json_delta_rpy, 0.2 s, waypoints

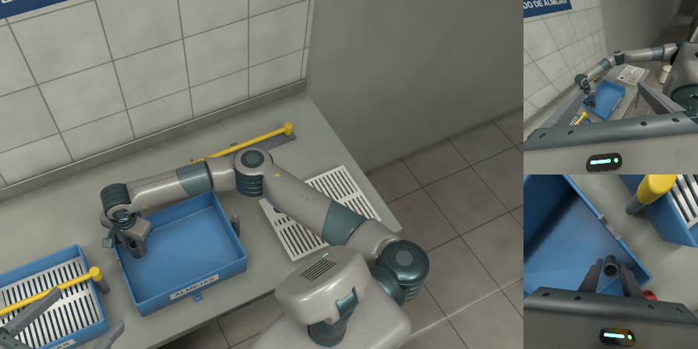R 615 171 54, 1 0 -100, 87 50 1, 41. L 318 347 508, 40 -80 -44, -89 -46 4, 128. Base. Camera -115 301 1454, 43 -34 -84, -59 -81 2

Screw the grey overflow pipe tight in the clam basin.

{"right": {"position": {"x": -0.1, "y": 0.4, "z": -0.1}, "rotation": {"roll": 0.0, "pitch": 0.1, "yaw": 38.5}}, "left": {"rotation": {"roll": 0.1, "pitch": -0.1, "yaw": 0.0}}, "base": {"forward": 0.2, "left": -0.1, "turn_left": 0.0}}
